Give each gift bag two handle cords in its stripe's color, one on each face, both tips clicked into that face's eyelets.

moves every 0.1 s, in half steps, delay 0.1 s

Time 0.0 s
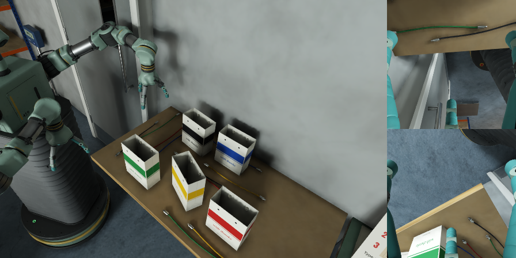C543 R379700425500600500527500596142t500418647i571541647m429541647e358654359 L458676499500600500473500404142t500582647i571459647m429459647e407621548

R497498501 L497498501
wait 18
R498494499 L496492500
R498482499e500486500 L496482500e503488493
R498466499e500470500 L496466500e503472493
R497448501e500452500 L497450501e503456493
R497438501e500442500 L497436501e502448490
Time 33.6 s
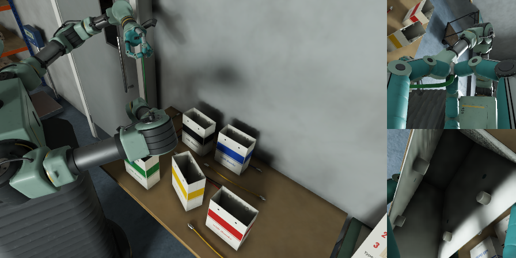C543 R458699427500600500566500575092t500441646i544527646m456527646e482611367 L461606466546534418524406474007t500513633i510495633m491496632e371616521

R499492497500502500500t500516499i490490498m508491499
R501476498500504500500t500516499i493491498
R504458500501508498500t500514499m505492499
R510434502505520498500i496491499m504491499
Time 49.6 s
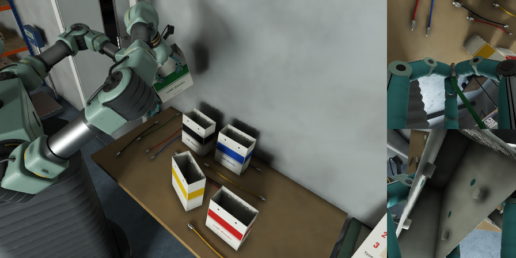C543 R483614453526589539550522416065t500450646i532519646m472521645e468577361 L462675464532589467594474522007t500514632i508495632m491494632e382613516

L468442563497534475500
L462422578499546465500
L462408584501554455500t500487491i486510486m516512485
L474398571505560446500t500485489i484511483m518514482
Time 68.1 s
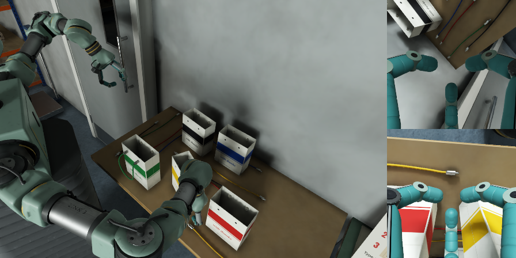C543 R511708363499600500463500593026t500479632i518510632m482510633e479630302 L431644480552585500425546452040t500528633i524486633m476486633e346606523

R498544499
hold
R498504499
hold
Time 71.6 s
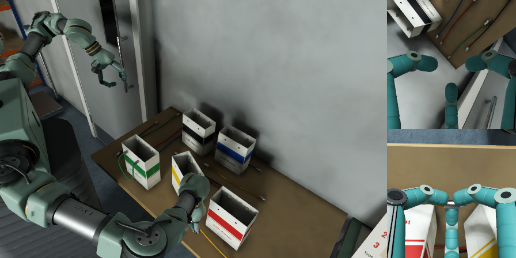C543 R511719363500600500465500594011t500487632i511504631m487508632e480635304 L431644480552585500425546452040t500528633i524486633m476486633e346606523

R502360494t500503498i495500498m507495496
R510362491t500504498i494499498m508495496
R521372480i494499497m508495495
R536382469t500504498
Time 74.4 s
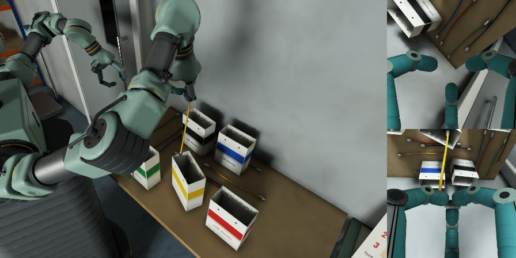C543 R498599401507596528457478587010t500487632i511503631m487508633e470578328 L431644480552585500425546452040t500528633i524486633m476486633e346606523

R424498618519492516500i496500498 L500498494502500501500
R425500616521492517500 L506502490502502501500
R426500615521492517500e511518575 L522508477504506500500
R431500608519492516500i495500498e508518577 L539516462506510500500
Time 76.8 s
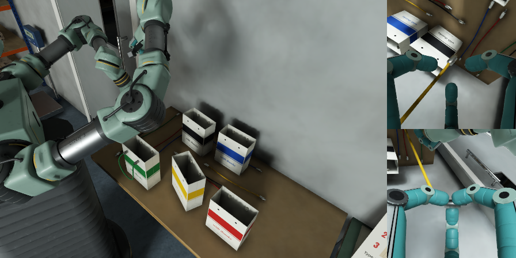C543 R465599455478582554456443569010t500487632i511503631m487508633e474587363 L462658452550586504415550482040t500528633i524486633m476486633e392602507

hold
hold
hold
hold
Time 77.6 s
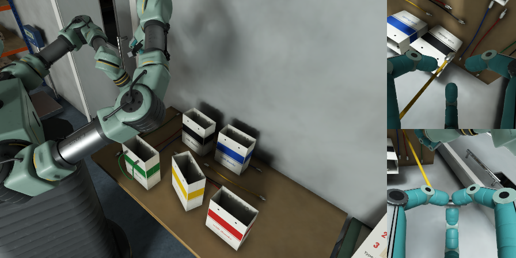C543 R465599455478582554456443569010t500487632i511503631m487508633e474587363 L462658452550586504415550482040t500528633i524486633m476486633e392602507

hold
hold
hold
L503502499
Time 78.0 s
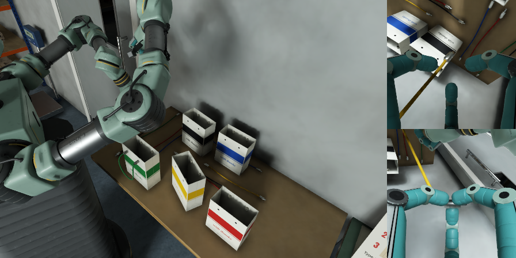C543 R465599455478582554456443569010t500487632i511503631m487508633e474587363 L462658452550586504415550482040t500528633i524486633m476486633e392602507

L509510499502498501500t500494500i496502500m504502500
L516522502504498501500t500493500
L525530503506496500500i496502500m504503500
L530536506506496500500t500497500i496503500m504503500
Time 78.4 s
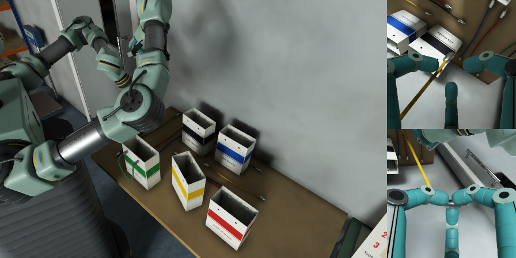C543 R465599455478582554456443569010t500487632i511503631m487508633e474587363 L463660453550587505415550482034t500524633i522487633m478487633e393602506

L533538505506496500500t500498500i496503500m504503500
L529532503506496500500t500497500i496503500m504502500
L521526502t500497500i496502500m504502500
L511512500504498501500t500496500i496502500m504502500
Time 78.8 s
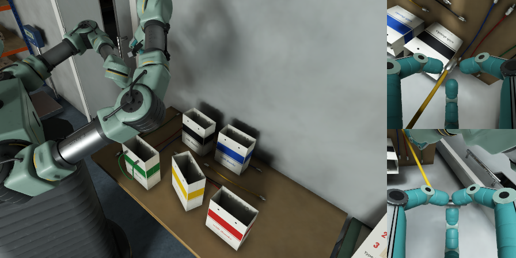C543 R465599455478582554456443569010t500487632i511503631m487508633e474587363 L469667454549587509415550482024t500520633i518490633m483490633e398606504

L502506501t500496500i496502500m504502500
Lt500496500i496502500m504502500
L498498499t500496500i496502500m504503500
Lt500495500i496502500m504503500
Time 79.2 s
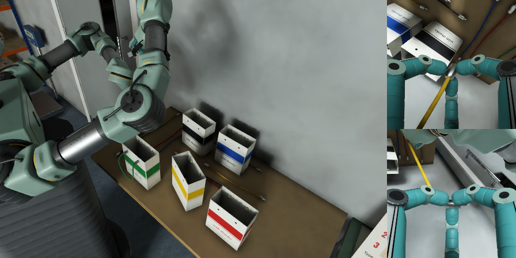C543 R465599455478582554456443569010t500487632i511503631m487508633e474587363 L470669454548587511415550482014t500515633i513493633m487493633e400606502

Lt500495500i498501500m502501500
Lt500497497i495503496m505502496
Lt500491492i486508488m514508488
Lt500486487i479512480m521512480
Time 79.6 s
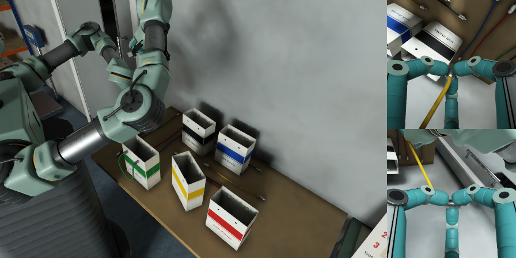C543 R465599455478582554456443569010t500487632i511503631m487508633e474587363 L470669454548587511415550482009t500511633i511493633m489494633e400606502

Lt500484487i479512480m521512480
hold
hold
R500506494
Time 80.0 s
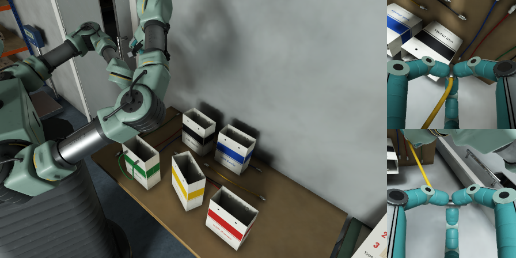C543 R465599455478582554456443569010t500487632i511503631m487508633e474587363 L470669454548587511415550482007t500511632i510494631m490495631e400606502

R505516487501500498500
R517536474500498496500 L496492499494496498500
R526554461500498494500 L496484500488492497500
R536578448501496492500 L494472504475484497500
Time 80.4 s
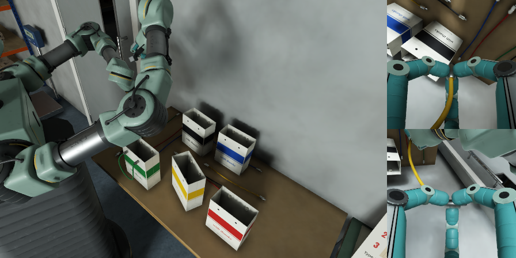C543 R467603453479582553455443569010t500487632i511503631m487508633e475589361 L470669454549587510416550480007t500511632i510494631m490495631e399606503

R544596438501496492500 L493458508465476497500t500483486i478513479m522512479
R552610430500494489500 L491442511449466497500
R553614427500494489500 L489428517436456498500
R552614428501492487500 L485416520421448503500
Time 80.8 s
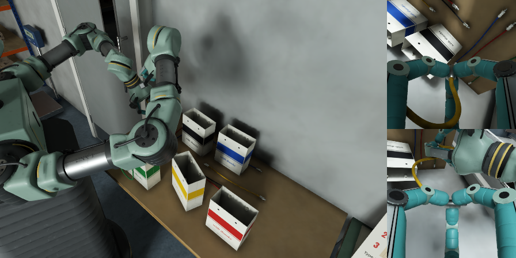C543 R475620442482583554450445568010t500487632i511503631m487508633e482599349 L469661455549587498421544457007t500511632i510494631m490495631e394609507

R546612434502492486500 L485410522413444506500
R532604453501490481500 L483404521410444514500
R515596474499488476500 L482404523409444517500
R490580504500484468500 L485404522409446524500
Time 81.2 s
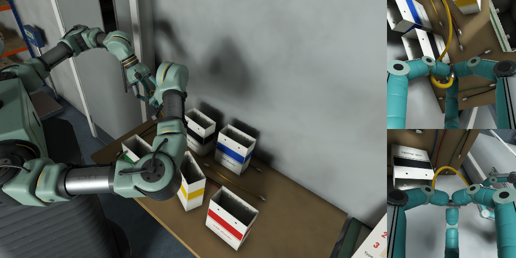C543 R483640432487583554442450564010t500487632i511503631m487508633e486612335 L467646458550582471441508420007t500511632i510494631m490495631e384615515

R465568533499480461500 L484406524409448528500
R439556566498474452500 L485406522410454535500
R422552587496472445500 L482406523411456540500
R411550602494468439500 L483408521411460544500
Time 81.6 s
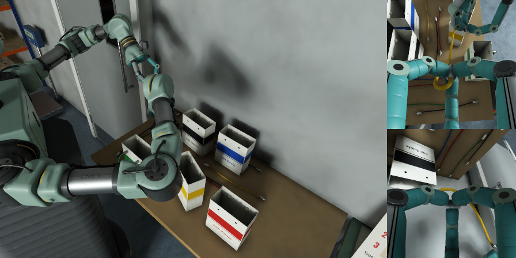C543 R478652438501585552424467556010t500487632i511503631m487508633e487616337 L465630462550568446471454416007t500511632i510494631m490495631e377620519

R407550607493468437500 L483408521412464547500
R408546605490468438500 L486416518419470545500
R411546598489468442500 L488424514429476543500
R423540585489472448500 L490440509443484535500
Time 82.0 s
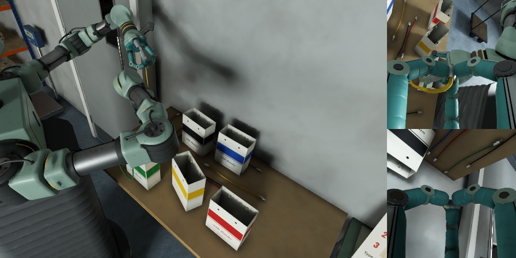C543 R463661457522584550409500540010t500487632i511503631m487508633e483611361 L462614465547548426505414448007t500511632i510494631m490495631e376623520

R435534571489478457500 L492454503457490528500
R452524550492484467500t500499499i499503499m503497497e448480591 L496470499472494517500
R467516534494490476500t500492501i506507501m496501499e459486565 L497482497485496511500
R483508517t500487502i511509501m491504499 L500490496494498504500
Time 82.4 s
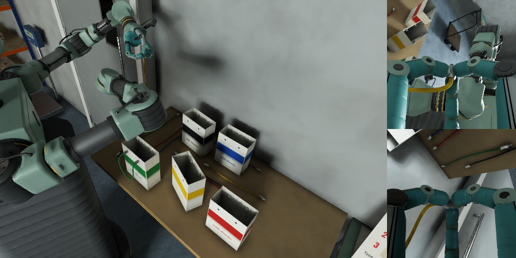C543 R453667469537579549407526527011t500486632i511504631m487508633e473606384 L461606467546535418522406472007t500511632i510494631m490495631e376625520

R491502505500498496500t500488501i511508501m490505500
Rt500494500m493504501
R499498497500498500500
hold
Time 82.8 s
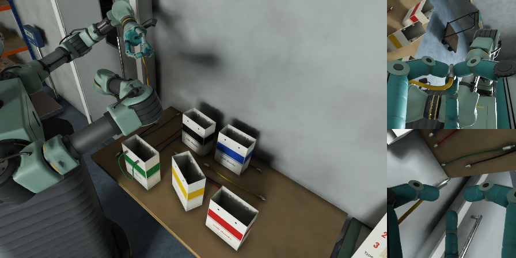C543 R452668471539578549408530526035t500474633i522513632m478513632e470605388 L461606466546534418524406474007t500511632i510494631m490495631e376625520

L497498497
R497498497
hold
hold
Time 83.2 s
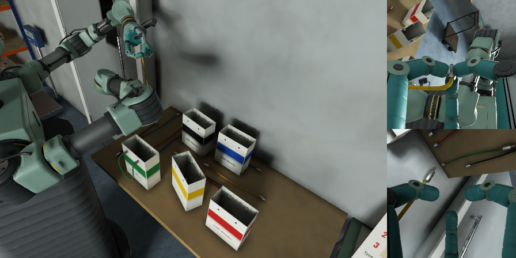C543 R451668471539578549408530525036t500474633i523513632m477513633e470605388 L461606467546534418524406474007t500511632i510494631m490495631e376625520

R500498494 L499498493
hold
R500498494 L499498493
hold
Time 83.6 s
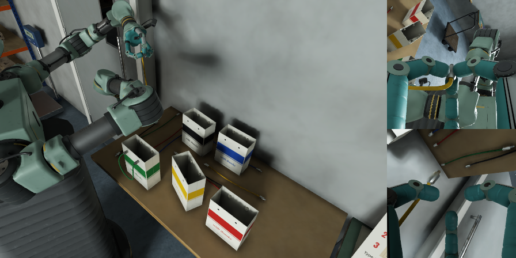C543 R452668471539578549408530525036t500474633i523513632m477513633e470605388 L461606466546534418524406474007t500511632i510494631m490495631e376625520

hold
R493486491
R488476482
R486464466498498499500 L500496496
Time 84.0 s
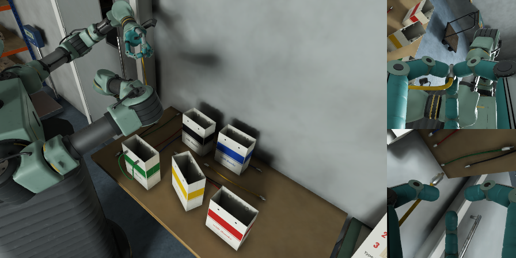C543 R451668470539578549408530525036t500474633i523513632m477513633e470605388 L461606466546534418524406474007t500511632i510494631m490495631e376625520

R487462452494494500500
R502472430484486498500
R518490412475476498500
R536506389466466499500
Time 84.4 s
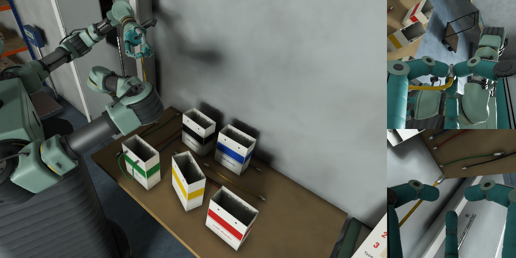C543 R450662462537581546407532519036t500474633i523513632m477513633e471599383 L461606466546534418523406474007t500511632i510494631m490495631e376625520

R548514375461460500500t500496500i503501500m497502500e541486387 L500498496
R559516369461458501500t500492503i510506507m490506507
R569518372462460504500t500487510i515509513m484509513
R582518382464468509500t500477513i520512512m479512512
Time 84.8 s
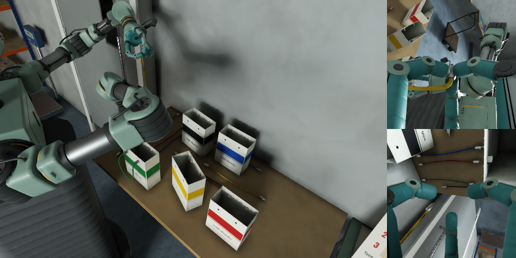C543 R458665441528590535406533490049t500468635i529516637m472517637e478596365 L461606466546534418524406474007t500511632i510494631m490495631e376625520

R593520391467474513500t500473509i523513507m477513507
R605520400470480516500t500473504i521512502m479512502
R610520404472482517500
R613522405474484517500t500491500
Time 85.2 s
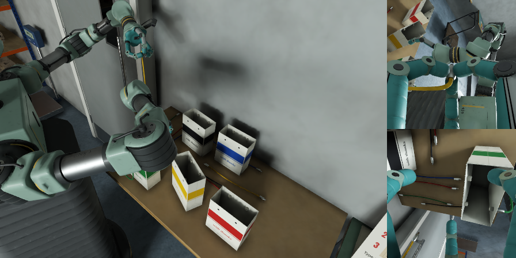C543 R475669422516597520407522470111t500437647i555532647m445532647e482598345 L461606466546534418524406474007t500511632i510494631m490495631e376625520

R613522405474484516500i503502500
R605520411476486516500
R592516421480486513500t500499500
R570512440483490510500
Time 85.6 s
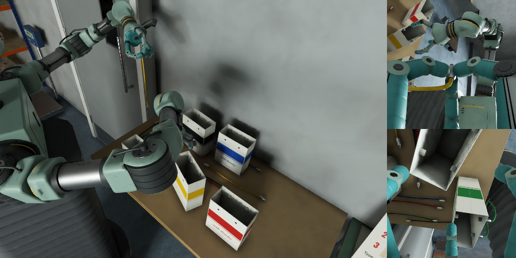C543 R494673406504600506409507459121t500432647i560535646m441534647e483602333 L461606466546534418524406474007t500511632i510494631m490495631e376625520

R549508459489492506500
R524504477
R508500490497498501500
hold
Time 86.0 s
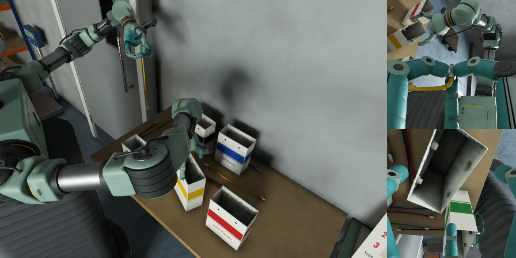C543 R502675399499600500410500455122t500431647i560535646m441534647e483603331 L461606466546534418524406474007t500511632i510494631m490495631e376625520

R498496499
hold
hold
R498502499
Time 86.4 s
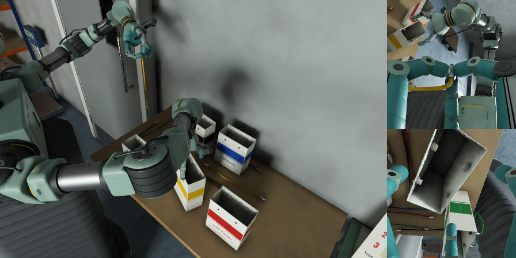C543 R502675399499600500411500455122t500431647i560535646m441534647e483603332 L461606466546534418524406474007t500511632i510494631m490495631e376625520

R499510502
R501522503
R502534505
R501548503
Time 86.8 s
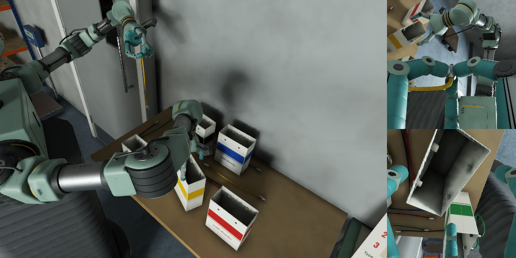C543 R502678399500600500411500455122t500431647i560535647m441534647e483604332 L461606466546534418524406474007t500511632i510494631m490495631e376625520

R499564502t500503500i498499500m501499500e510534517
R498576499t500506500i495497500m504498500
R499584497
R499576497i495497500m504498500
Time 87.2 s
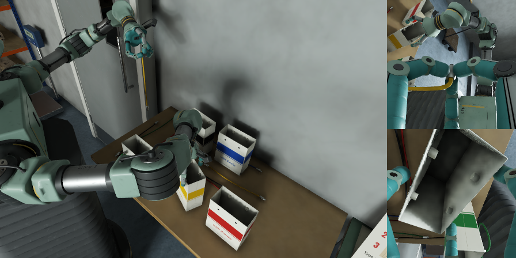C543 R503689400499600500411499455115t500435647i557533646m443533647e485609334 L461606466546534418524406474007t500511632i510494631m490495631e376625520

R499558497i495497500m504497500
R496532499t500501500i495497500m504497500
R496514499t500502500i495497500m505497500
Rt500503500i495497500m505498500
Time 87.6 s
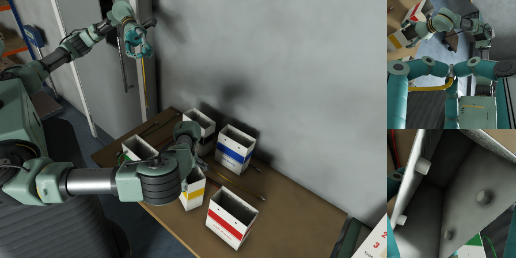C543 R503699400499600500411499455106t500437647i551530646m448530646e486616335 L461606466546534418524406474007t500511632i510494631m490495631e376625520

Rt500504500i495497500m505498500
Rt500504500i495497500m505497500
Rt500499500i500499500m504497500
Ri501500500m504497500
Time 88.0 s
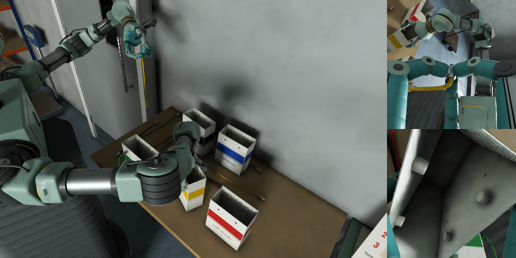C543 R503699400500600500411500455097t500439647i547527646m453528646e486616335 L461606466546534418524406474007t500511632i510494631m490495631e376625520

Rm504497500
Rm504497500
Rt500503500i499499500m500499500
Rt500509500i494496500m504497500
Rt500513500i488493499m509494499
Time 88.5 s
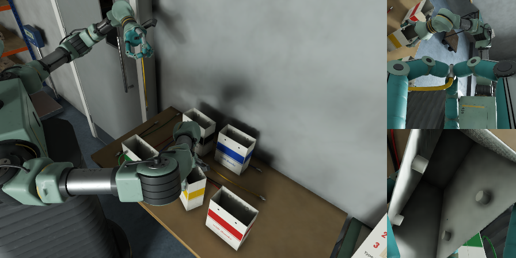C543 R503699400500600500411500455096t500438647i547527646m456526646e486616335 L461606466546534418524406474007t500511632i510494631m490495631e376625520

R499496497t500514500i486492499m513491498
R499494497t500513500i489492499
R498480499500496500500t500516499i492491499m510490498
R497462503501494498500i495491499m506491499
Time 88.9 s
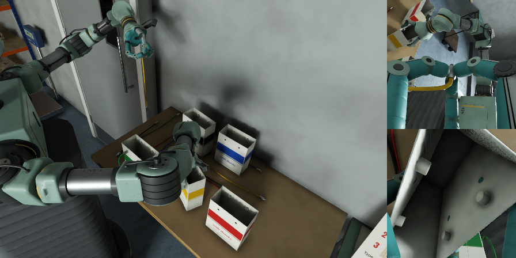C543 R503699400500600500411500455082t500442647i538525646m463524646e486616335 L461606466546534418524406474007t500511632i510494631m490495631e376625520

R492434514504482495500
R487412527507470492500
R480394544511452489500
R476384555512438487500i496492499m504491499
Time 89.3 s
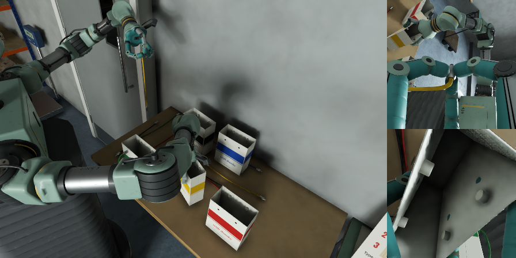C543 R502690402502600502415502448077t500446646i537523646m465523646e485611334 L461606466546534418524406474007t500511632i510494631m490495631e376625520

R472380564513428484500
R472378569515424480500
R472378569513424477500
R472378569512424475500
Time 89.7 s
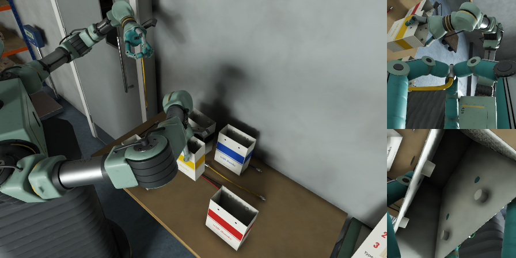C543 R498671413508599511443514419075t500447646i537521646m465521646e483600337 L461606466546534418524406474007t500511632i510494631m490495631e376625520

R472380569509424471500
R472380569508426469500
R472380569506426468500
R472378569507428466500
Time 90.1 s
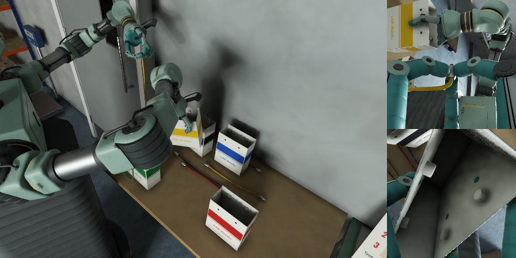C543 R494650425516596523487525404075t500447646i537521646m465520646e478589341 L461606466546534418524406474007t500511632i510494631m490495631e376625520

R471382566505430467500
R471388566503436467500
R469400565501448470500
R468414565503464477500
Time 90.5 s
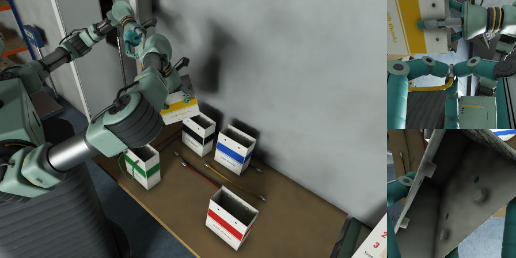C543 R490630438523591534532526409074t500448646i537521646m465520646e473580347 L461606466546534418524406474007t500511632i510494631m490495631e376625520

R465432559501478487500
R468448552
R474464539
R481474527503500499500
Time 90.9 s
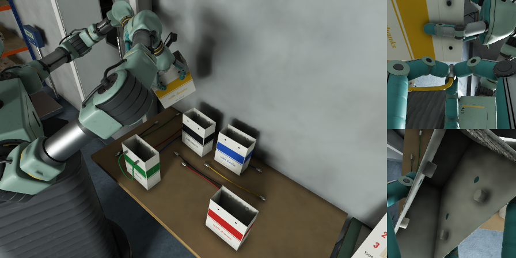C543 R485617449526589538550521416074t500448646i537521646m465520646e467574357 L461606466546534418524406474007t500511632i510494631m490495631e376625520

R488484513
hold
Rt500511499i497495499m503492499
hold
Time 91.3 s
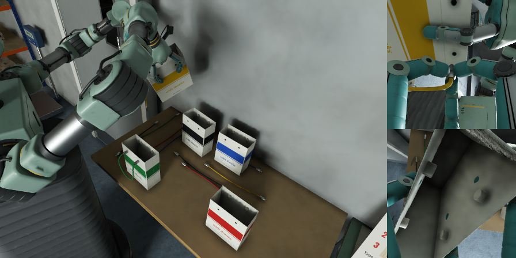C543 R482614453526589538550522416074t500448646i537521646m465520646e465573360 L461606466546534418524406474007t500511632i510494631m490495631e376625520

hold
hold
hold
hold
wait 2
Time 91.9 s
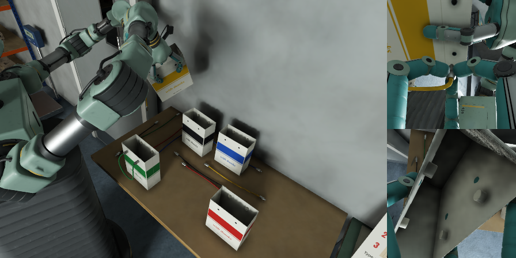C543 R482614453526589539550522416074t500448646i536520646m464519646e465573360 L461606466546534418524406474007t500511632i510494631m490495631e376625520

hold
Ri499495500m505494499 L501498492
L503498488498498499500
L507500481495496496500
L510502476493496495500
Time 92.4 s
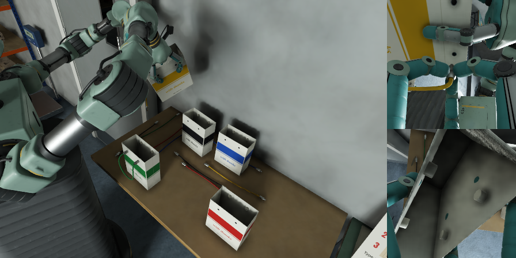C543 R482614453526589539550522416074t500448646i537520646m465520646e465573360 L462606466546534418524406474007t500511632i510494631m490495631e376625520

L510502474493496495500
L510502476493496495500
L507500481
L506500485
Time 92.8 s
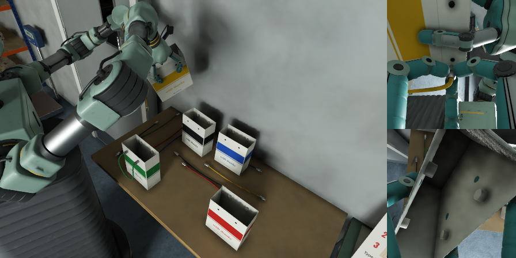C543 R482614453526589539550522416074t500448646i537520646m465520646e465573360 L464606462549530418522405478007t500511632i510494631m490495631e377628520

L503500486
L503500488
L502500490
L501498492
